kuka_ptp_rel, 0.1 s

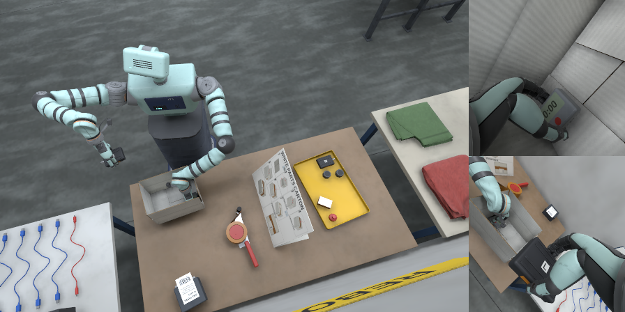R joints 121 87 -81 119 134 -92 66, 421 -205 403, -16 -7 -98, 91 37 -17, 56, tips 13 4 105, 18 73 106, 4 73 105. L joints 84 32 -92 84 86 -88 117, 520 77 30, -30 6 -95, -93 -27 27, 58, tips 13 -2 105, 18 -73 106, 4 -74 106. Torso joints 236. Base. Camera 974 313 1480, -43 1 -90, 7 100 -2

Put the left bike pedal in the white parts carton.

R: GRIP(41.7)
R: SET_thumb({thumb_x -1.4, thumb_y -0.1, thumb_z 0.1})
R: SET_middle({middle_x 0.9, middle_y 0.0, middle_z -1.5})
L: GRIP(60.7)
